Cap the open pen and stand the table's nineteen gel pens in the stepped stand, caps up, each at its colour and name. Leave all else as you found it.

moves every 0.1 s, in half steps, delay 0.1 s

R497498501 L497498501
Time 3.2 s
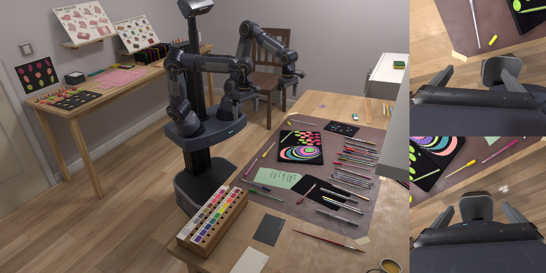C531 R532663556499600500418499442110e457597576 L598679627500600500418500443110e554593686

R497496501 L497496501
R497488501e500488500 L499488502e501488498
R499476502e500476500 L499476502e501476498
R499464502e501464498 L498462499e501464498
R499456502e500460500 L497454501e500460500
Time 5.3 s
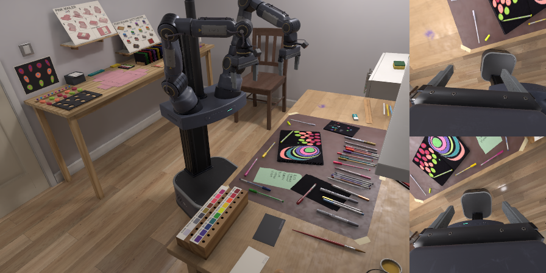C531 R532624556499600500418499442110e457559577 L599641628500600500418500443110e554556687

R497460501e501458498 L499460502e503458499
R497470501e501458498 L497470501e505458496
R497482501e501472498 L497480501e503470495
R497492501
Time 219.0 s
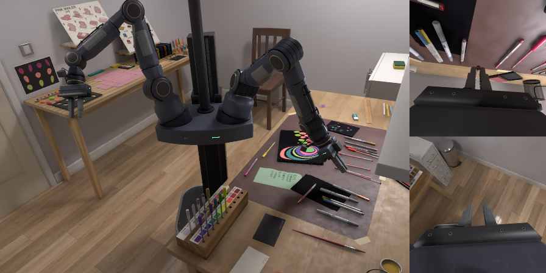C531 R358625511497580440400500505024e418542584 L620694480552576461556504583008e560574499

L445436489504486536500
L441438488503488538500
L438438488503488538500
L437442488504488536500
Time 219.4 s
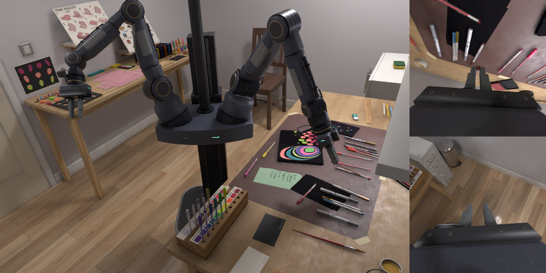C531 R358625511498580440400500505024e418542584 L607679477532589468544517588008e564557521

L432446487504486536500
L426450487503486538500
L422452485503488538500
L424460486503488538500
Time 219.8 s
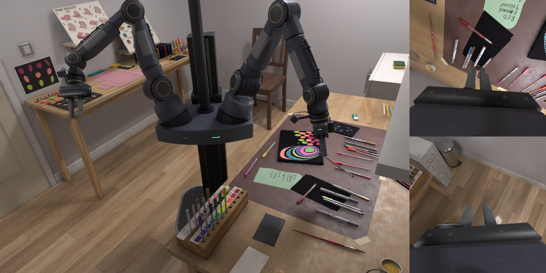C531 R358625511497580440400500505024e418542584 L595669475514595472532523592008e567551537

L422464485503488538500
L420468486503486538500
L415470485503486538500
L415476485503488538500
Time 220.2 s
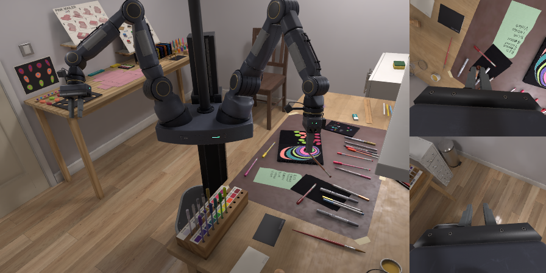C531 R358625511497580440400500505024e418542584 L577660471487596474514528595008e567550541

L415478485503488538500
L415484485504488536500
L413486485504486536500e497504485
L411488485503486538500
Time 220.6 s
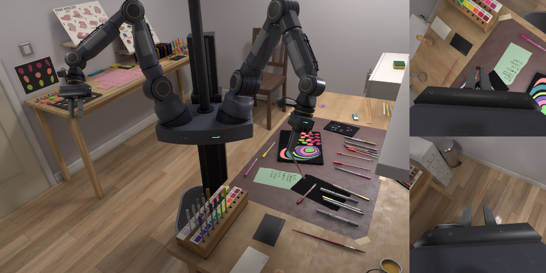C531 R358625511497580440400500505024e418542584 L561656468468591474500527596008e567550540

L411488485503488538500
L415488485502488535500
L413488485502486535500
L413490485503486538500
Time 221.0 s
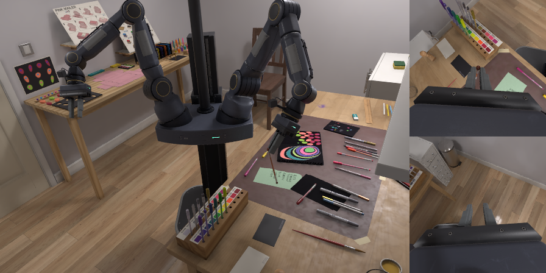C531 R358625511497580440400500505024e418542584 L540653464445579472482521596008e568552536

L411496485503488538500
L413506482503488538500
L415514481504486536500
L418526480503486538500
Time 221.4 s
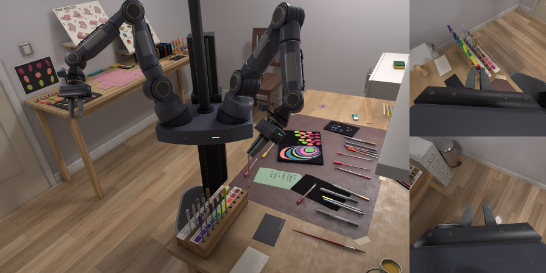C531 R358625511497580440400500505024e418542584 L522652460429563468469513594008e570556529

L423534478502488535500
L432544479501490528500e522568428
L443546480501494516500
L458540485
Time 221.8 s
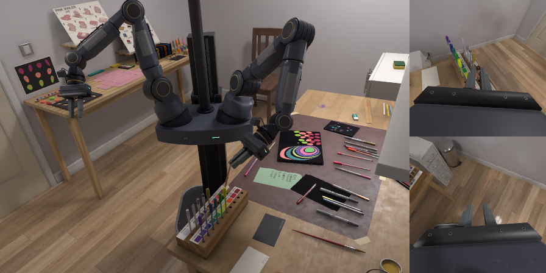C531 R358625511498580440400500505024e418543584 L507658456420547463459502591008e576568515

L473526491499498502500
L487516495
L494508499
L497504501
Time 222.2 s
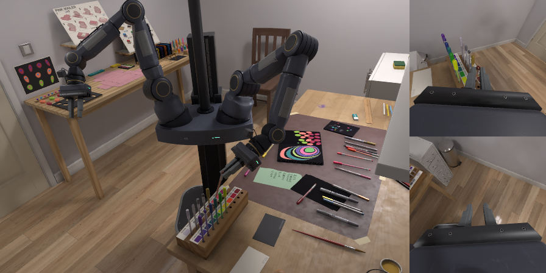C531 R358625511497580440400500505024e418543584 L499666453418543461457500590008e576576507

L499500502
hold
hold
L505504503
L510510503
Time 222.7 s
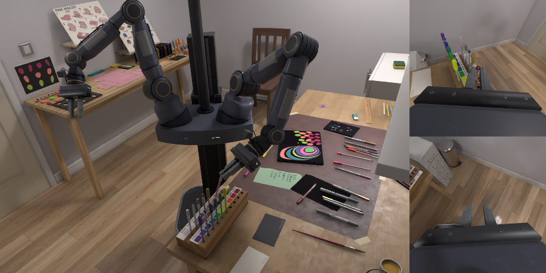C531 R358625511497580440400500505024e418543584 L499667452418543461457500590008e576576507

L510510503
L507506504
L503506504501502498500
L496504500503502495500
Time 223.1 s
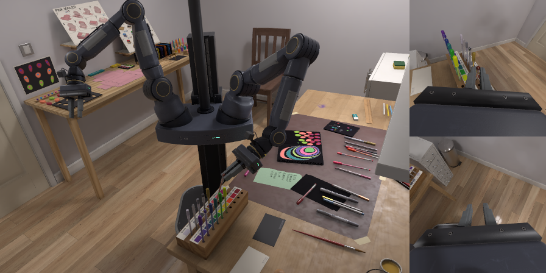C531 R358625511498580440400500505024e418543584 L500669453418543461457500590008e577578507

L487502495506500488500
L481500493507500481500
L481500493508500480500
L481500493509500482500
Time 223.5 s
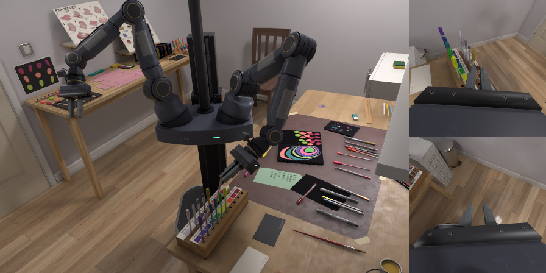C531 R358625511497580440400500505024e418543584 L498670452421550464458500591008e573575506

L483500494508500484500
L485502494506500485500
L481508493507500481500
L478512491510500480500
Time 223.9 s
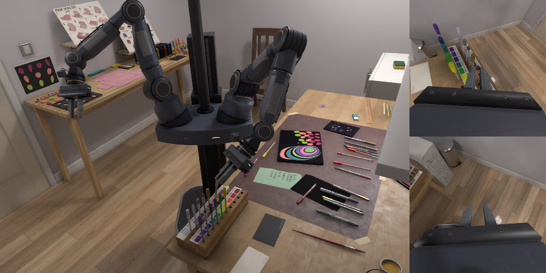C531 R358625511497580440400500505024e418543584 L495670450428560467458500591008e565570505

L481518493508500484500
L488518496504498488500
L496514500
L499506502
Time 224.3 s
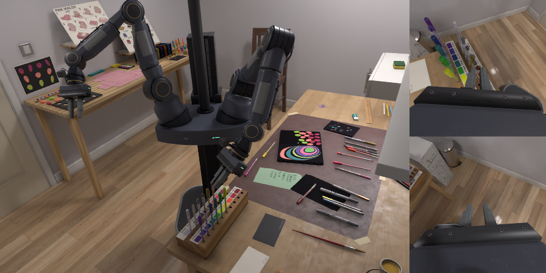C531 R358625511498580440400500505024e418543584 L491674448436571470458500591008e555568502

hold
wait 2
L502500501500500500512
hold
hold
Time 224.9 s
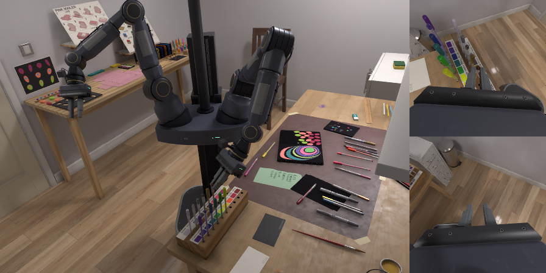C531 R358625511498580440400500505024e418543584 L490674448437571470457500590008e555569502

hold
hold
hold
L510490507501500498500
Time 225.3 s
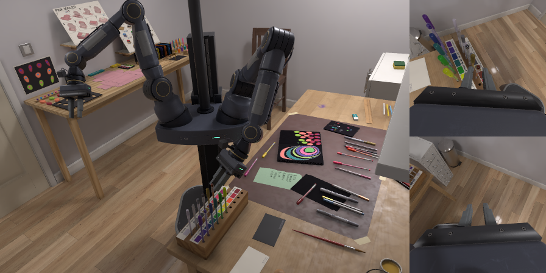C531 R358625511498580440400500505024e418543584 L491675448437571470457500590020e555569502

L528476519505498494500
L543468531512496486500
L550470542518494478500
L553480550523492473500
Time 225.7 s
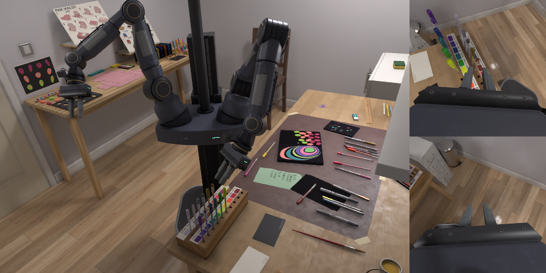C531 R358625511497580440400500505024e418543584 L497670452442577473456498590020e552562507

L556488558524490472500
L554496562525490470500
L550504564527490469500
L548508563527490469500e436480528
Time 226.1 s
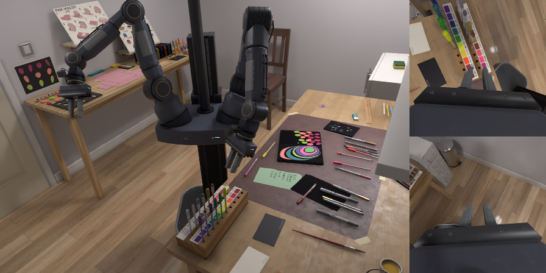C531 R358625511497580440400500505024e418543584 L508668464461590484449493585020e540552518

L548510568525490468500e435486525
L547510567525490470500e440490521
L547512567525490470500
L546514564525490470500
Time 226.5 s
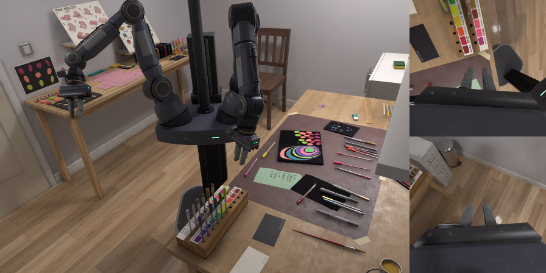C531 R358625511497580440400500505024e418543584 L517670477481598499440489580020e528549523

L546516564525490470500
L545518561526490471500
L547520562526490471500
L546522560525490470500
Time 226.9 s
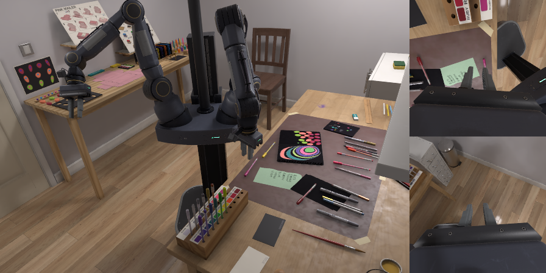C531 R358625511498580440400500505024e418543584 L526674490502599517432489573020e517551524

L546524560525492470500e434536475
L545526557525492470500e433544468
L543528556525490470500e439552462
L545530557525490470500e443560457
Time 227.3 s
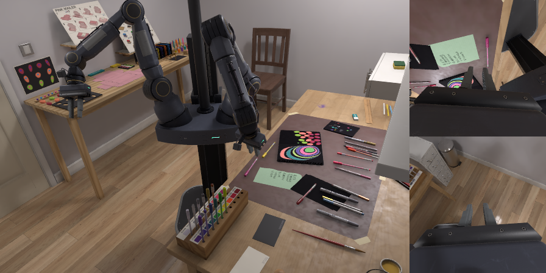C531 R358625511497580440400500505024e418542584 L536679502521591535426492566020e504558519

L543532556525490473500e447568455
L540534552523490473500e454574454
L537534546522490475500
L533530540517494480500
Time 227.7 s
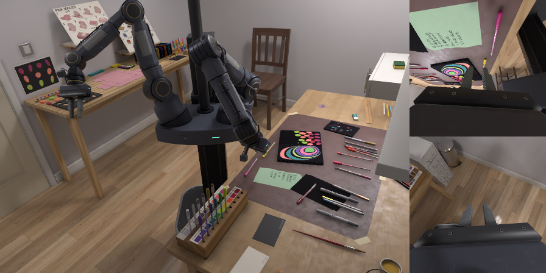C531 R358625511498580440400500505024e418542584 L543685512534580550420496560020e493571509

L528526533512496486500
L519518524
hold
L503500504500500500500
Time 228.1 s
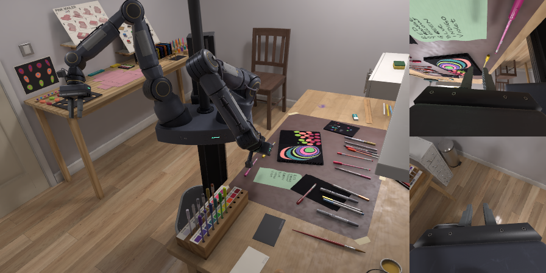C531 R358625511498580440400500505024e418542584 L549691519540571558418500557020e490582503

hold
hold
L502500501 B496499501
B484497502
B469494505
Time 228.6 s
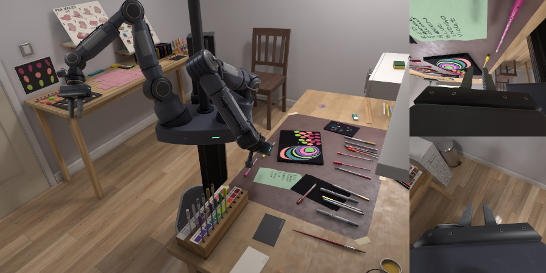C531 R358625511498580440400500505024e418542585 L549691519540570558418500557020e490582503

B462493506
B467494505
B481497502
hold
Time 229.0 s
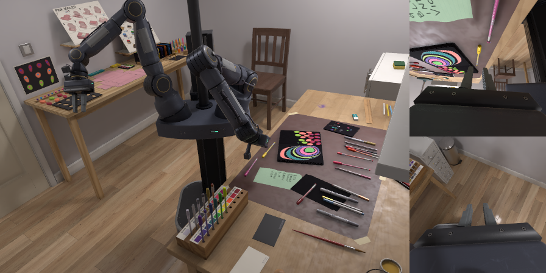C531 R358625523498580440400500503024e417542597 L549690533539571559417500556020e489582517

hold
hold
hold
hold
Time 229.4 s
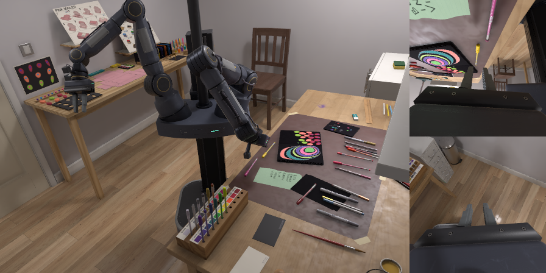C531 R358626524499580440400500503024e417542598 L548691535539570559417500556020e490582518

hold
hold
L504516505500500500495
L507532508
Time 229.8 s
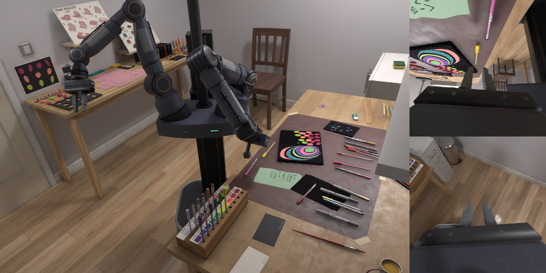C531 R358625524498580440400500503024e417542598 L548691535539570559417500556020e489582518

L511546510
L512550511
L509548509
L506542505
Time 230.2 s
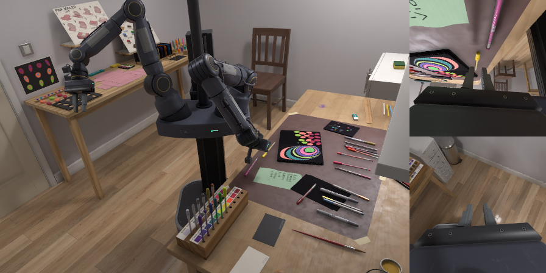C531 R358625524498580440400500503024e417542598 L550698536540570559417500556015e491590512

L503534504
L504526502
L502512501
hold
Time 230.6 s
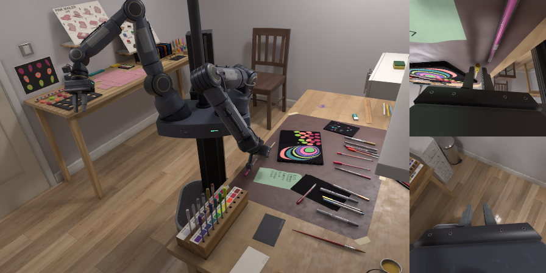C531 R358625524498580440400500503024e417542598 L551707537540570559417500556015e492596509

hold
L501500503500502500485
hold
hold
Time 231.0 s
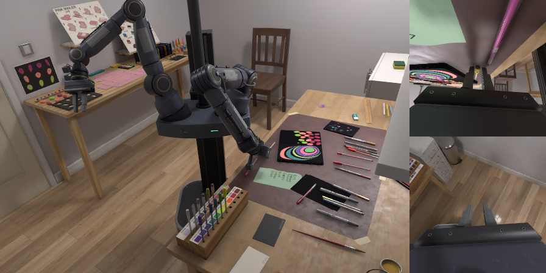C531 R358625524498580440400500503024e417542598 L551707537540570559417500556015e492597508

hold
hold
hold
L502494501
L502484501
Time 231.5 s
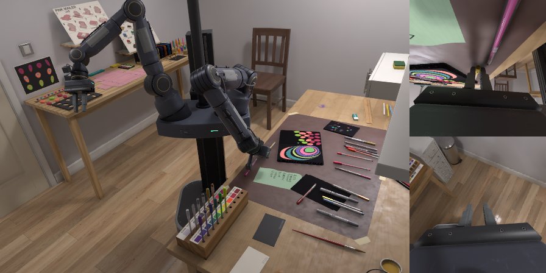C531 R358625524498580440400500503024e417542598 L551707537540570559417500557010e491597508

L502470501
L502456501e493462521
L501458503e493466521
L501478503e496482512
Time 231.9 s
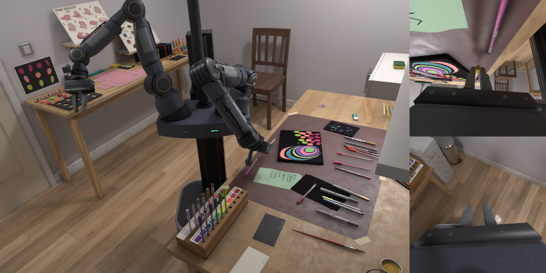C531 R358625524498580440400500503024e417542598 L551700537540570559417500557010e491592511

Le499496502
hold
hold
hold
hold
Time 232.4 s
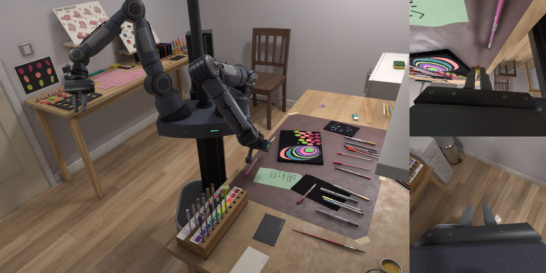C531 R358625524498580440400500503024e417542598 L551699537540570559418500557010e491589512

L502500501
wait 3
L498482490492502507500
L491464478485504517500
L488450467479504523500
L486446461477506527500
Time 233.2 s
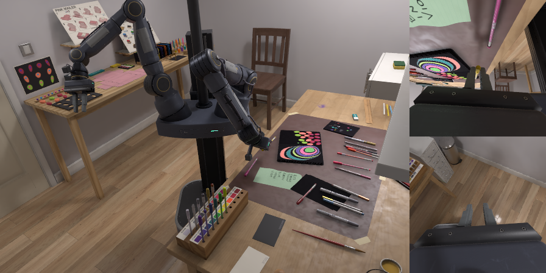C531 R358625524499580440400500503024e417542598 L550695535537576554418498558010e494582515

L484442458475508530500e562400559
L483440455475508530500e567408566
L481440454475508530500e572418569
L482444452475508530500e577430569
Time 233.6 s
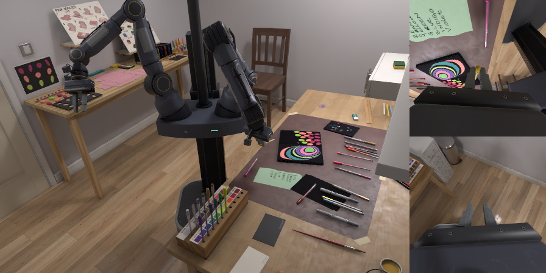C531 R358625524498580440400500503024e417542598 L547685527524588541422493562010e507561527

L481446450475506530500
L479448449476506528500
L477448445474508529500
L476452442474508529500
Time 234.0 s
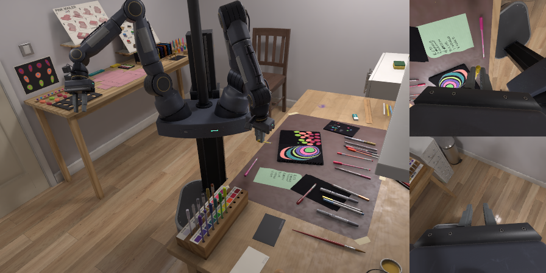C531 R358625524499580440400500503024e417542598 L543673516506597524427488567010e523549541

L477456441475506530500
L475458440475506530500
L472462436474508529500
L472468436474508529500
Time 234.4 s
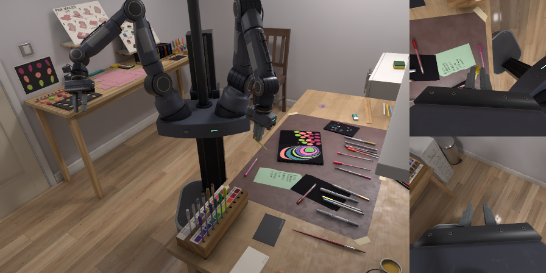C531 R358625524498580440400500503024e417542598 L537663502483598503434486574010e537545550

L472472432475506530500
L471476429475506532500e524512479
L470482428475508530500
L469484430474508529500
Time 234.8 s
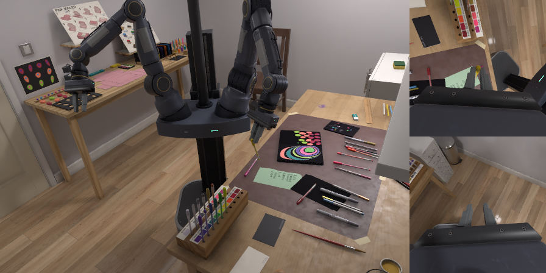C531 R358625524498580440400500503024e417542598 L531657488462592488441487580010e545546549

L470488428474506529500
L470494428475506532500
L468500427475506532500
L467506429474506529500
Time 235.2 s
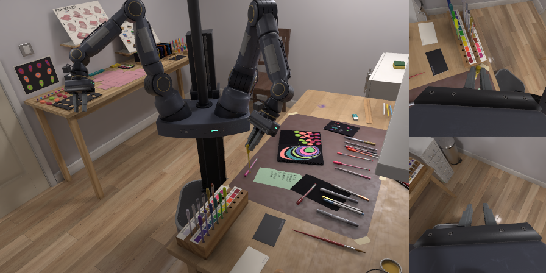C531 R358625524498580440400500503024e417542598 L525654474445580476447490584010e549551540

L468512427474506529500e521552430
L470518431475508530500e520560427
L471524438476506528500e521566430
L475526449478506525500
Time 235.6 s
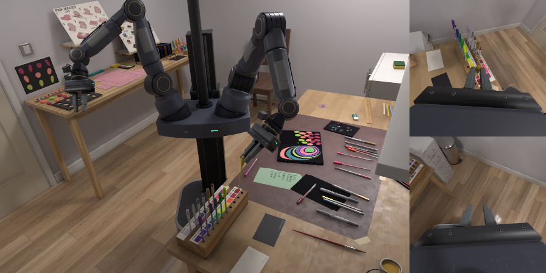C531 R358625524498580440400500503024e417542598 L518657457427559466455495589010e554561526

L481522463486504518500
L488518476494502508500
L491510486496500503500
L497506494
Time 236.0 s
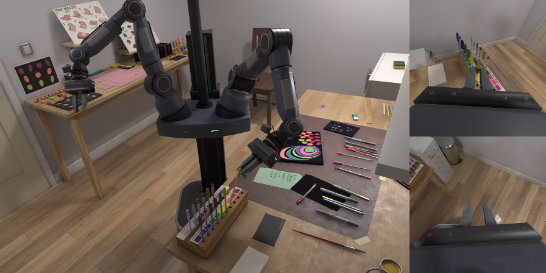C531 R358625524498580440400500503024e417542598 L514661448419545462457499591010e557572516

L499502497
hold
hold
hold
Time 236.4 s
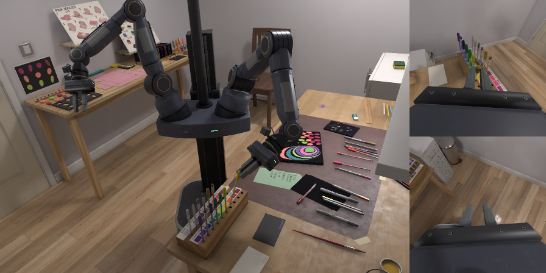C531 R358625524498580440400500503024e417542598 L513662447419544462457500590010e557573515

hold
hold
L498498504
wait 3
L506504501
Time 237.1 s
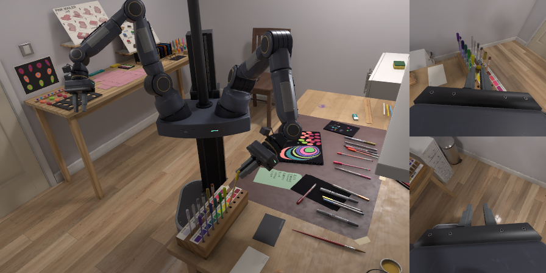C531 R358625524498580440400500503024e417542598 L513662447419544462457500591010e557573515

L509508500501500503500
L510510503
L507508504
L503506504501500498500
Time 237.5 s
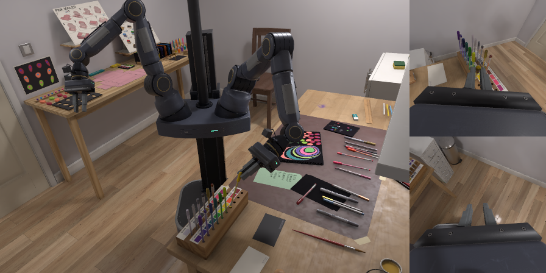C531 R358625524498580440400500503024e417542598 L514664447418544462458499591010e558574514

L497504501503500495500
L488500496505500487500
L480498492508500480500
L472500490511502474500
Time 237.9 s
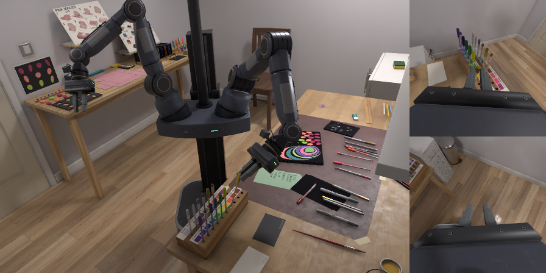C531 R358625524498580440400500503024e417542598 L513665446421549463458499591010e556574514

L470504489515500472500
L471508487514500473500
L472514488511500474500
L483518494506500483500
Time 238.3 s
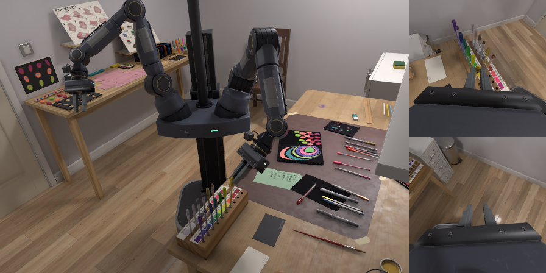C531 R358625524498580440400500503024e417542598 L507666443432567469458499591010e545569514

L490520497505500491500
L498514499502500496500
L500506500
hold
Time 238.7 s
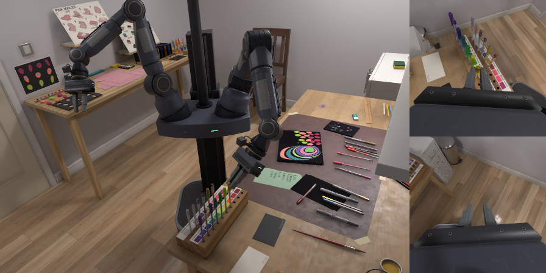C531 R358625524498580440400500503024e417542598 L505670442437572471458499591010e540570513

L501500503
hold
hold
L501498503500500500510
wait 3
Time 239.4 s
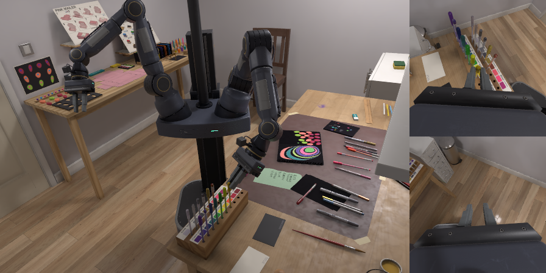C531 R358625524498580440400500503024e417542598 L505670442437572471458499591014e540570513

hold
hold
L510492507503498499500
L525480517505498494500
L536474530511494488500e481468528
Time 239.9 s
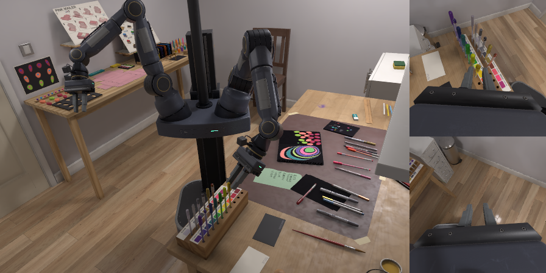C531 R358625524498580440400500503024e417542598 L506669443438573472457498590020e540570513

L538476540517492480500
L532488548523490473500
L527500552526490471500
L521512556526490471500
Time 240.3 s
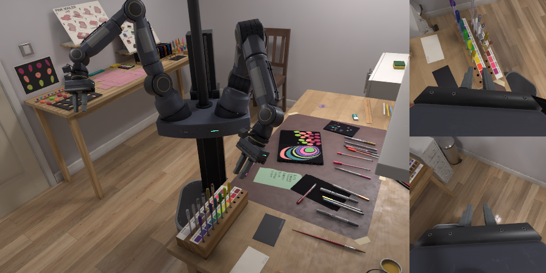C531 R358625524498580440400500503024e417543598 L513666452451585479451494587020e534563520

L515518557526488471500
L508522558526488471500
L507524556525490473500e427506507
L509528556526490471500e424514503
